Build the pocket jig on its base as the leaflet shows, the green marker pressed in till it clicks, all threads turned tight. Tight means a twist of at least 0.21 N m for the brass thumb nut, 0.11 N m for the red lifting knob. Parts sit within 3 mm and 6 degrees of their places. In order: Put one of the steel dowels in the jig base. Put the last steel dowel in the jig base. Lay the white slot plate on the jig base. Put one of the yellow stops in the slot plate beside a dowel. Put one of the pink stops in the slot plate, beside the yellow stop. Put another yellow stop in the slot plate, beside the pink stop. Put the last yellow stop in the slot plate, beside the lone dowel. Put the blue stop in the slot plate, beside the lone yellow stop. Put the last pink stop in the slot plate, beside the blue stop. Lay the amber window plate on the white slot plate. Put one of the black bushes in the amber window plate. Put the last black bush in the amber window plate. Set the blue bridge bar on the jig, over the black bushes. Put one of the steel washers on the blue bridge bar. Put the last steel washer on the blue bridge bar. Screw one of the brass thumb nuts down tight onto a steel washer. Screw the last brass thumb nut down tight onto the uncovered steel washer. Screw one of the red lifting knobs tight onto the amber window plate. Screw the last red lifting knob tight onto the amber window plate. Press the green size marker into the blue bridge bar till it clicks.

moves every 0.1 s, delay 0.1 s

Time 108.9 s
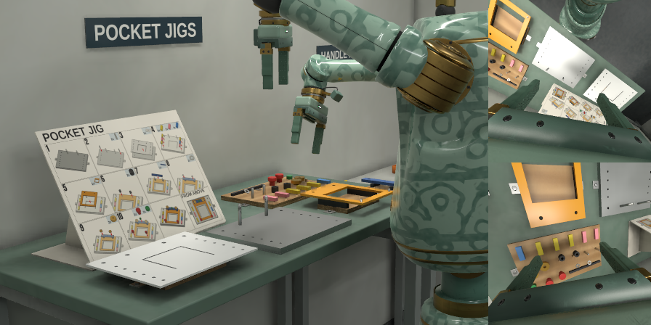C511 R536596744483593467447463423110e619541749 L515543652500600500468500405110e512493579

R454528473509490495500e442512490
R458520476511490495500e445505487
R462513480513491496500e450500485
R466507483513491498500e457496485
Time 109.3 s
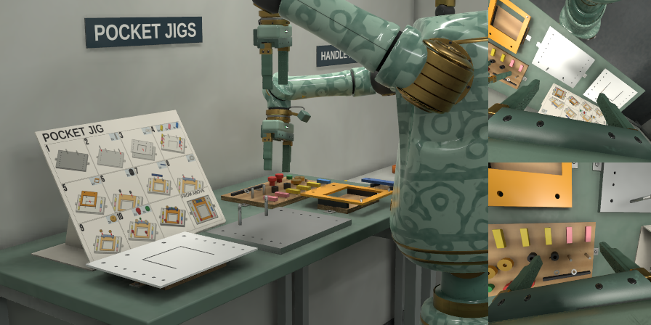C511 R517607734496597478457478412110e594547745 L515543652500600500468500405110e512493579

R471503486512492498500e464494485
R476500489511494499500e470493486
R481498493509495500500e479493489
R487497495507497500500
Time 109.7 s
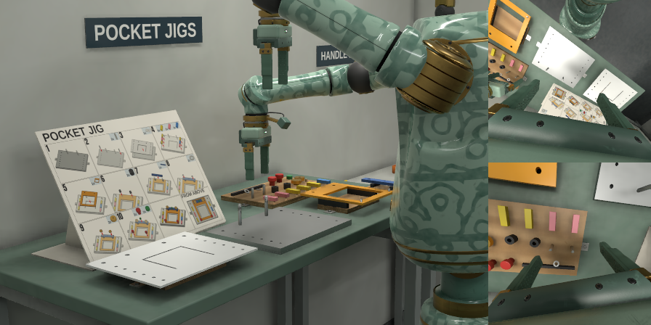C511 R505609728500600494466495406110e577545739 L515543652500600500468500405110e512493579

R494498497504498500500
R498499499
hold
hold
R500499500
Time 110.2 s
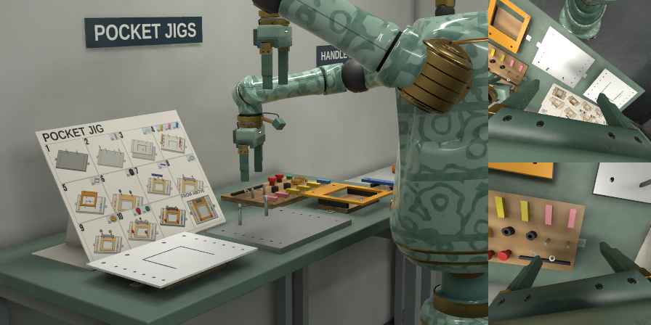C511 R503608727501600499469499405110e573544736 L515543652500600500468500405110e512493579

R500500500500500500460 L499501498500500500460
R500505500500500500460 L494505490501501500460
R500511500501500500460 L487511481501502500460
R500512500501500501460 L480517471502504499480
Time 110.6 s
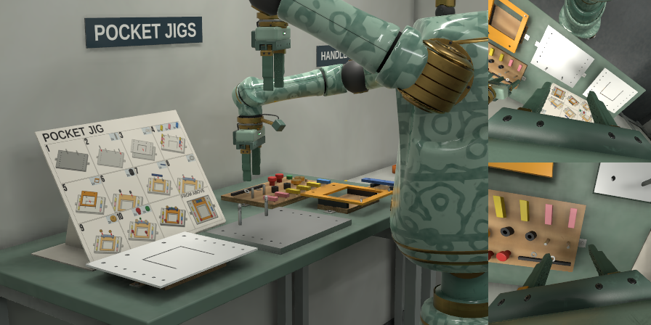C511 R502610728501600499469499405059e573544736 L513545649500600500467500405070e511494577

R500511500500500501464 L475521465503505499500
R500506500 L473522462503505499500
R500501500 L473523461502504499500
L473523460502504499500
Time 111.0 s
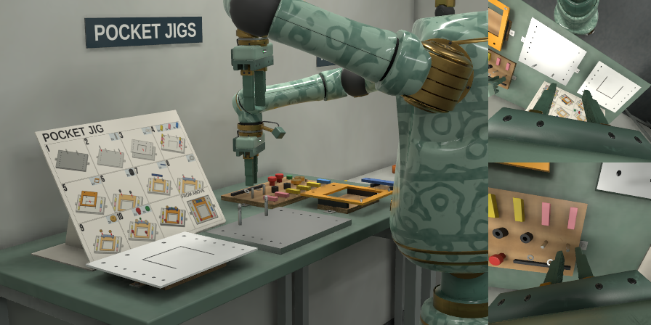C511 R502614728500600500469500405022e572547736 L502554634502600505461505408050e504502561

L472523460502505499500
L472523461502505499500
L472524461502504499500
L473523461502504499500e503529466
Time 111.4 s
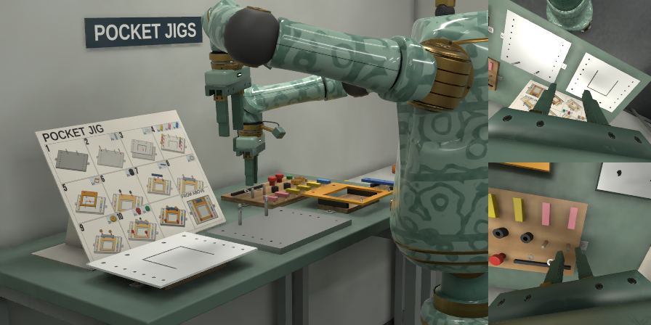C511 R502614728500600500469500405022e573547736 L489564617504600508455509411050e502514543

L472523460502505499500
L472523460502505499500
L472523461502505499500
L472523461502505499500
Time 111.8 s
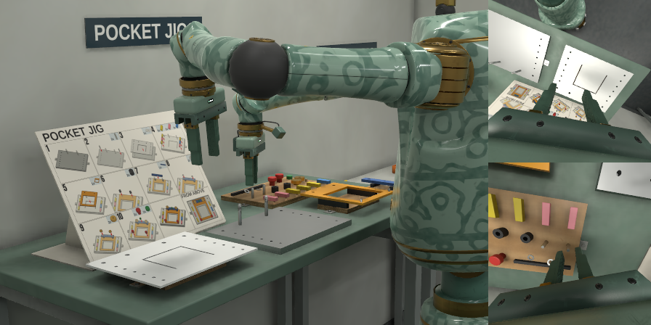C511 R502614728500600500469500405022e573546736 L477575600507599512449514415050e504525529

L472523461502504499500
L472523461502504499500
L472523461501505499500
L474523463501505499500
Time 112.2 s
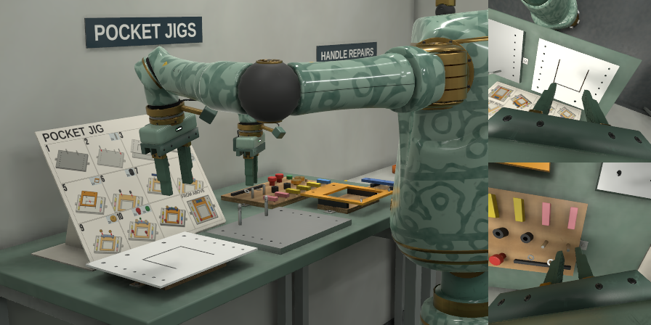C511 R502614728500600500469500405022e573546736 L464585583510598514443518420050e507533521

L477523467502504499500
L484521476502504499500
L491518486
R501500500 L496511495500501500500
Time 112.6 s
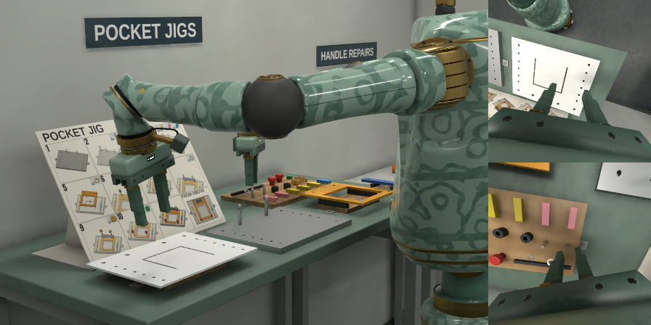C511 R502614728500600500469500405022e573546736 L456595570514598516439521424050e508538520

hold
hold
hold
hold
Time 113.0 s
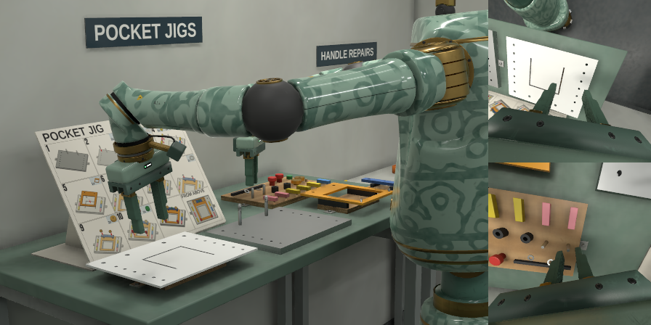C511 R502614728500600500469500405022e573546736 L455597570514598516438521424050e508540520

hold
hold
L501498500
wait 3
R501506501
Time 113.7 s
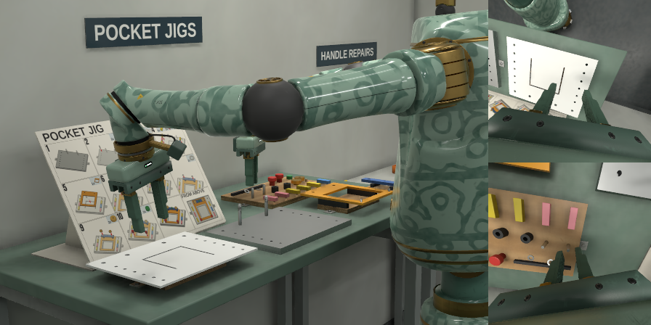C511 R502614728500600500469500405022e573546736 L455597570514598516438521424050e508540520

R502513502
R502515502
R501512501
R501507500
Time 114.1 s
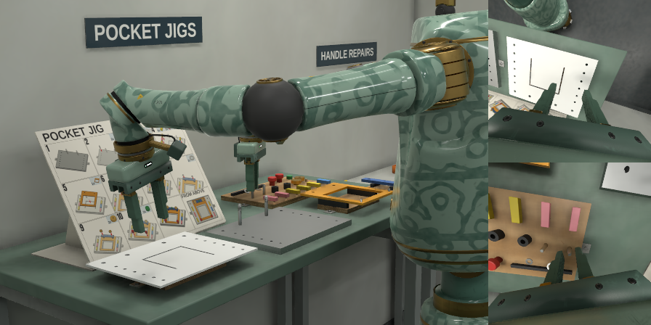C511 R503618728500600500469499405022e573549735 L455597570514598516438521424050e508540520

hold
R500500499499500500500
hold
hold
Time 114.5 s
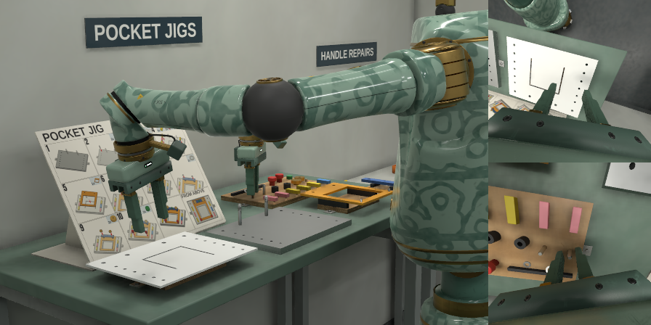C511 R503620728500600499469499405022e573550735 L455597570514598516438521424050e508540520

R501499500
hold
R500499500500500500478
hold
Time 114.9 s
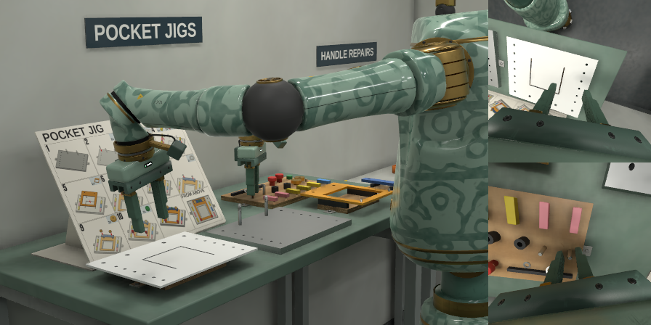C511 R503621728500600499469499405022e573550735 L455597570514598516438521424050e508540520

hold
hold
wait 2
R501494499
R502485498
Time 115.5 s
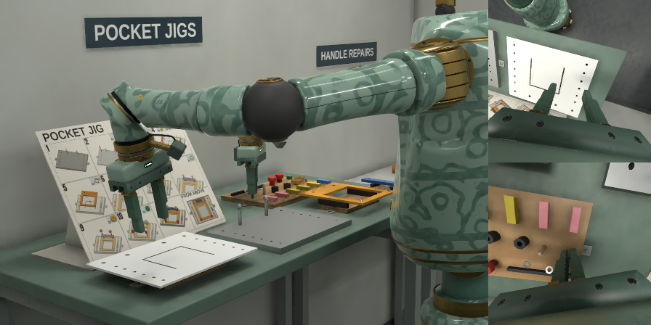C511 R503620728500600499469499405006e572550735 L455597570514598516438521424050e508540520

R506480490
R512482477
R517487466
R520492460
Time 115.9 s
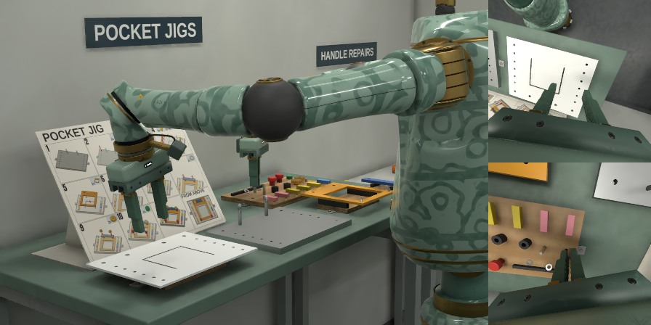C511 R505614723500600499469499405006e575546737 L455597570514598516438521424050e508540520

R521496458
R522498458
R521500460
R518503464
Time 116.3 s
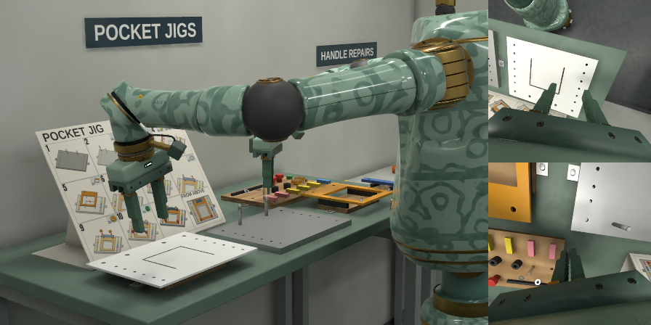C511 R514611706500600499469499405006e577545739 L455597570514598516438521424050e508540520

R514508472
R509512483
R504510492
R501505497
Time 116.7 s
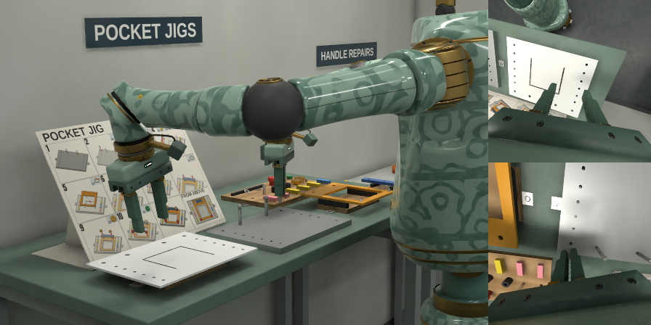C511 R520614694501600499469499405006e575546737 L455597570514598516438521424050e508540520

hold
hold
hold
R501503500
R501507501500500499500
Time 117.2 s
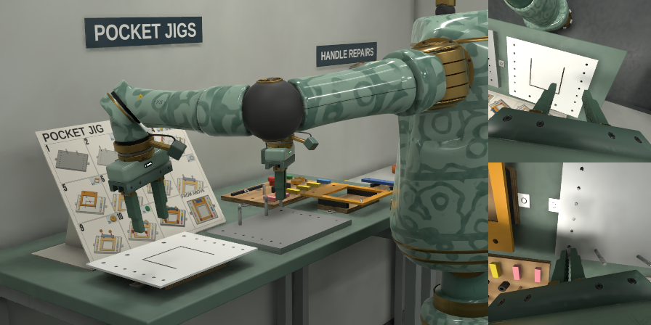C511 R520616693501600499469499405006e575547737 L455597570514598516438521424050e508540520

R501507501
R500505500
R500505499
R501505499
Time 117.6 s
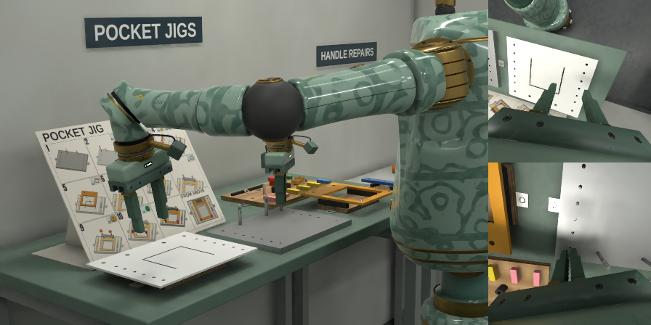C511 R520619693502600499469499405006e575549737 L455597570514598516438521424050e508540520

R501506500
R501507500
R501509500
R501511500
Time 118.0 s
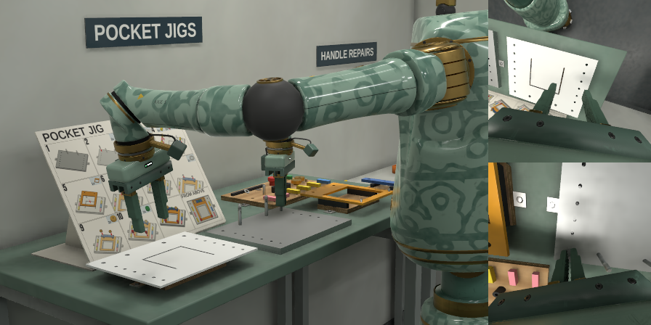C511 R520620693501600499469499405006e575550736 L455596570514598516438521424050e508540520

R501512500
R501511500
R501511500 L499500501
hold
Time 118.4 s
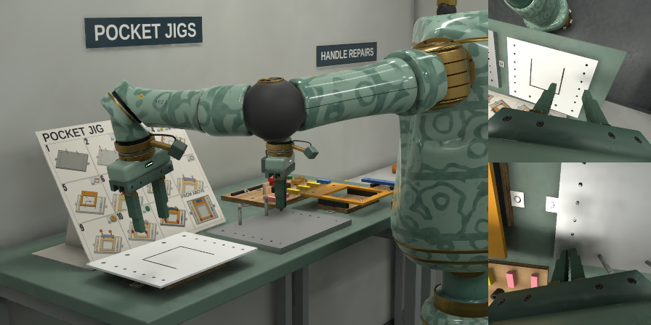C511 R520621693501600499469499405006e575550736 L456596570514598516438521424050e508540520

R501508500
R501505500
R501504500
hold
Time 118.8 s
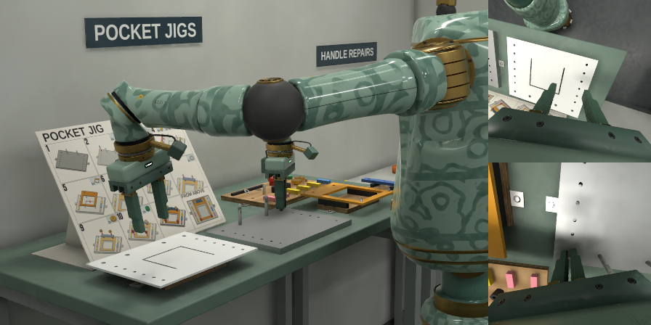C511 R520621693501600499469499405006e575550736 L455597570514598516438521424050e508540520

hold
R501502500500500500516
R501500500
R500499500
R500496500
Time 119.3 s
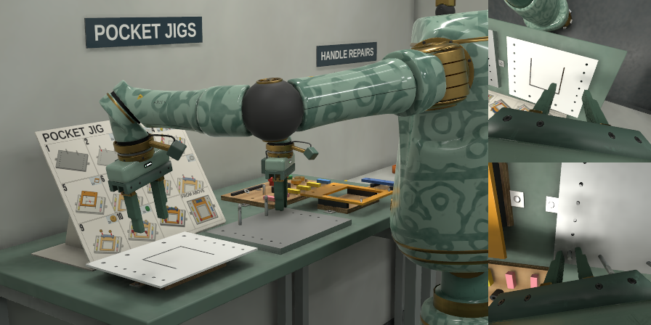C511 R520622693501600499469499405022e575550736 L455597570514598516438521424050e508540520

R500487500
R500478504
R496477520
R493481536
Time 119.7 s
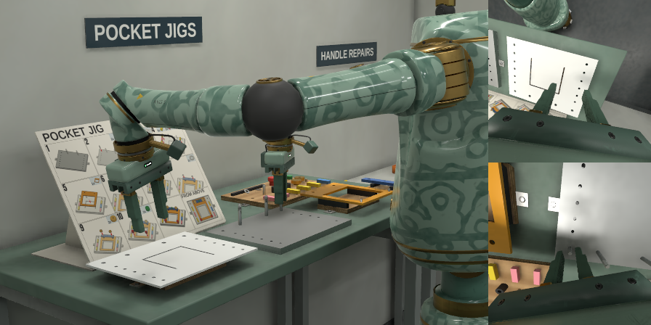C511 R520617694501600499469499405022e575548737 L455597570514598516438521424050e508540520

R491487546
R490492549
R490496551
R490497551
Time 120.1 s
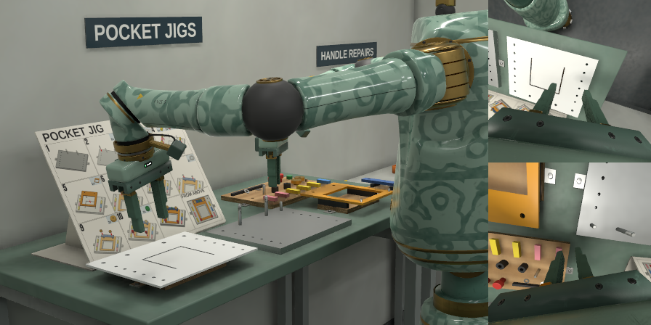C511 R516611712501600498469499405022e581544741 L455596570514598516438521424050e508540520

R491500548
R491503543501500501500
R494508532
R496512519
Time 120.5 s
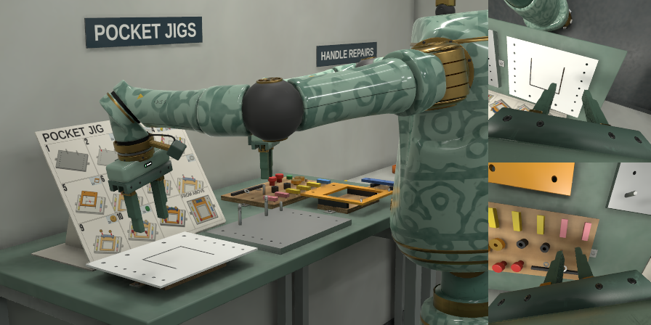C511 R512611733501600498469499405022e582544741 L455597570514598516438521424050e508540520

R498510508
hold
R501500500
hold
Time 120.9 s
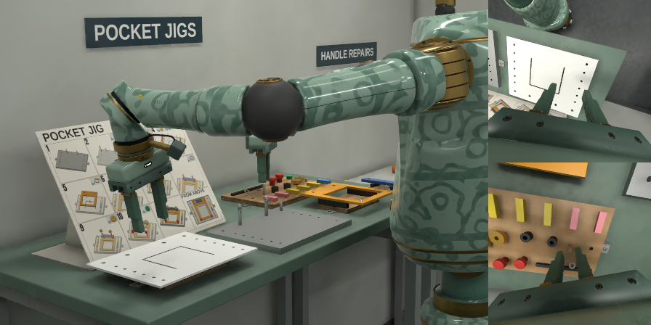C511 R511614738500600499469499405022e581546741 L455597570514598516438521424050e508540520

hold
hold
R500506500
R500513500
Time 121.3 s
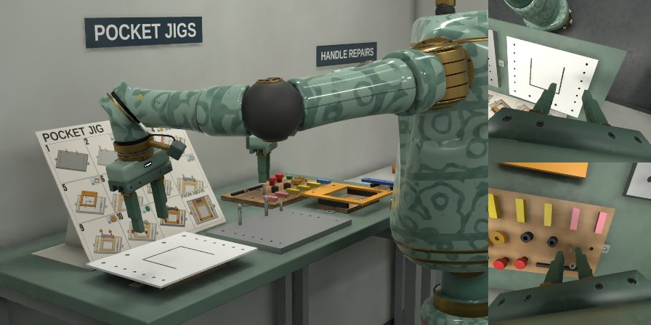C511 R511614738500600499469499405022e581546741 L455597570514598516438521424050e508540520

R500515499
R500512499
R501506500
hold
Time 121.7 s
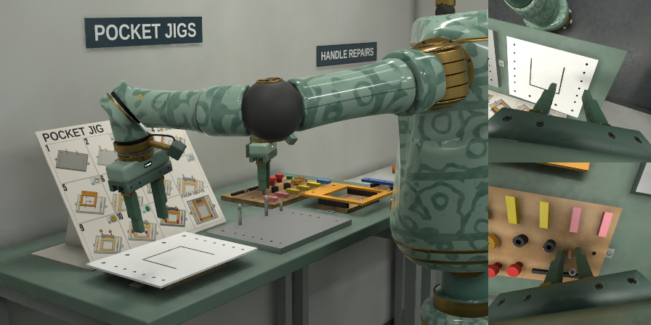C511 R511620738500600499469499405022e581549740 L455597570514598516438521424050e508540520

hold
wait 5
R500499499500500501478
hold
hold
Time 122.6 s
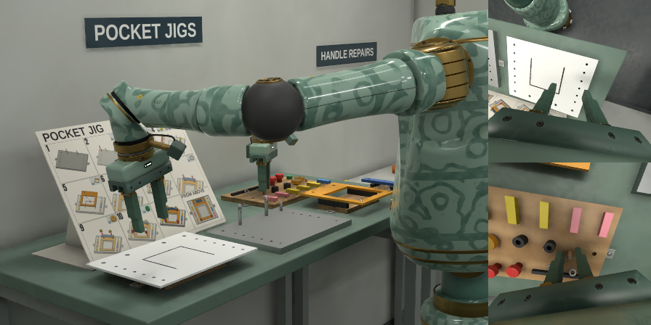C511 R511620738499600499469499405020e581549740 L455597570514598516438521424050e508540520

hold
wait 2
R500494499
R499483496
R496479485
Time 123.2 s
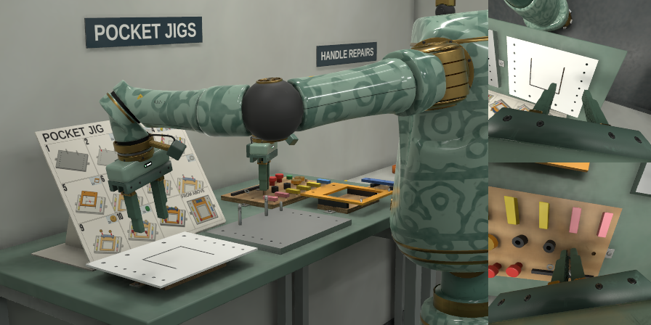C511 R511619738499600499469499405006e581549740 L455597570514598516438521424050e508540520

R492483469
R488490456e482493492
R486494451
R486496450
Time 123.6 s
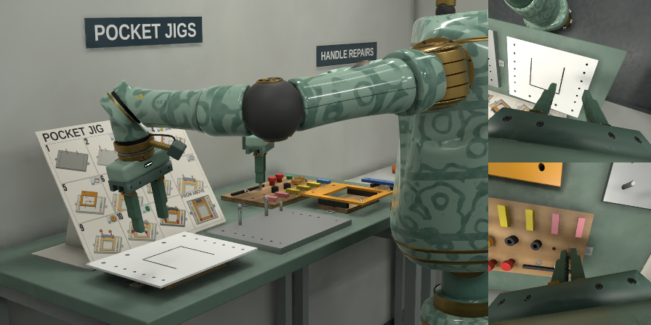C511 R507613726499600499469499405006e577545739 L455597570514598516438521424050e508540520

R486498450
R486498450
R486498450
R486498450
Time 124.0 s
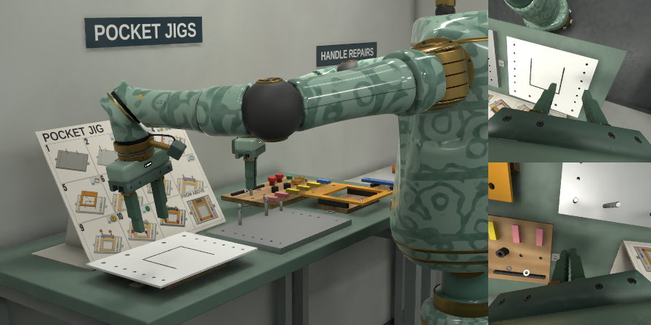C511 R501612704500600499469499405006e567545732 L455597570514598516438521424050e508540520

R486498450
R486498449
R486499450
R486500450
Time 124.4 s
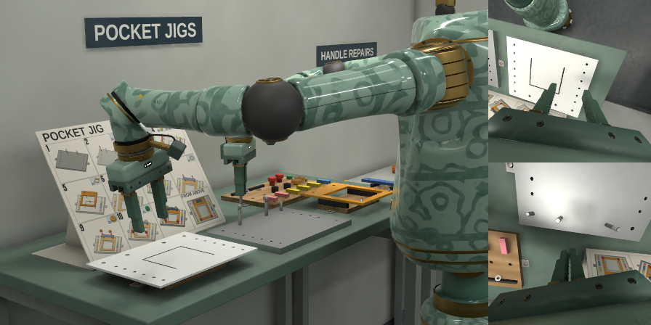C511 R495611683500600499469499405006e555545720 L455597570514598516438521424050e508540520

R486500450499500500500
R487501452
R488503457
R491507467
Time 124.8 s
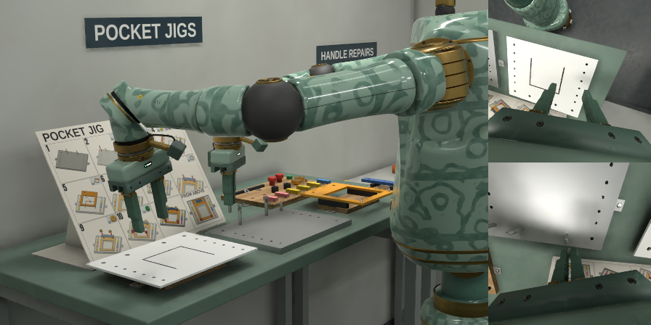C511 R488611661501600499469499405006e545546704 L455597570514598516438521424050e508540520

R495510479
R498510489
hold
hold
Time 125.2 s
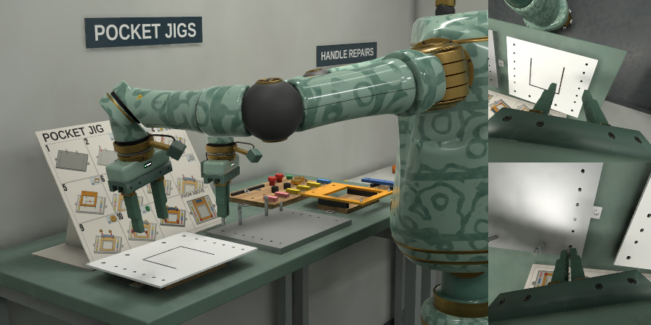C511 R485615651501600498469499405006e542548694 L455597570514598516438521424050e508540520

hold
R500503500
R500507500
R500507500
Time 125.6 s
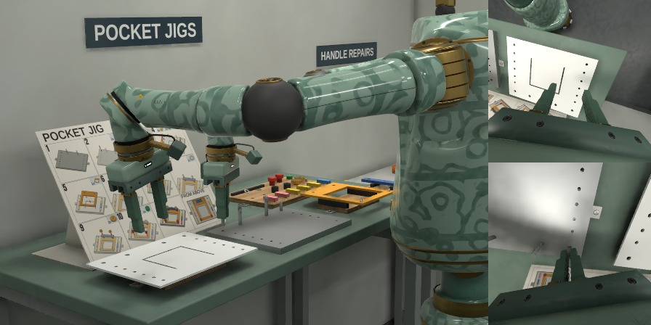C511 R485616651501600498469499405006e542549693 L455597570514598516438521424050e508540520

R500505500
R501505500
R501505500
R501506500
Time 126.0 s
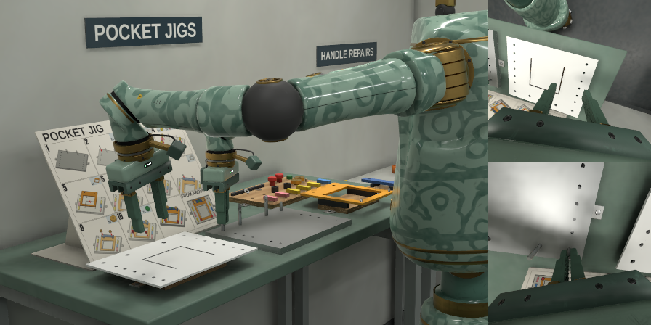C511 R485619651501600498469499405006e542550693 L455597570514598516438521424050e508540520

R500507500
R501509500
R501510500
R501511500
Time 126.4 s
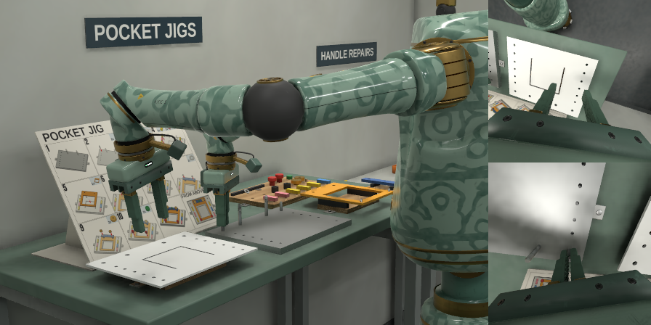C511 R485620651500600499469499405006e542551692 L455596570514598516438521424050e508540520

R501511500
hold
hold
R501508500
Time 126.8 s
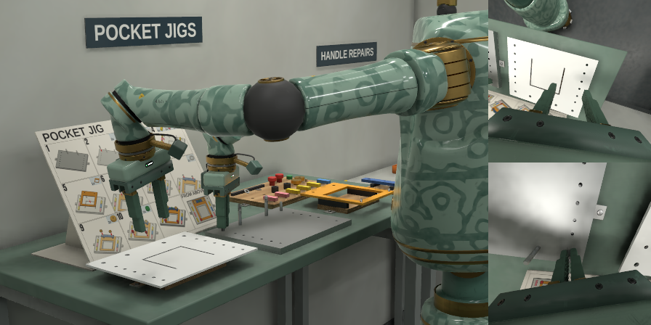C511 R485621651500600499469499405006e542552692 L456596570514598516438521424050e508540520

R501505500
hold
hold
hold
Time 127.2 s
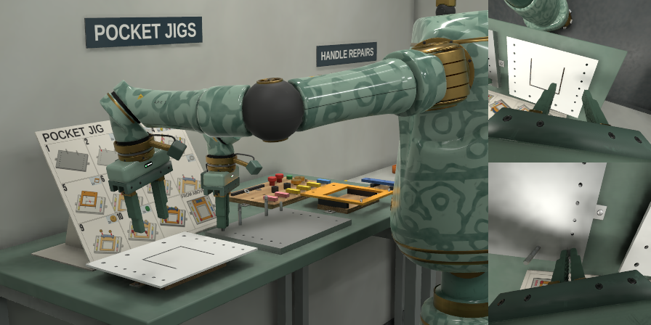C511 R485621651500600499469499405006e542552692 L455597570514598516438521424050e508540520

R501502500500500500540 L493509501
R501500500500500500540 L484520501
R500498501500500500529 L479528502
R500496500499501500500 L477530502
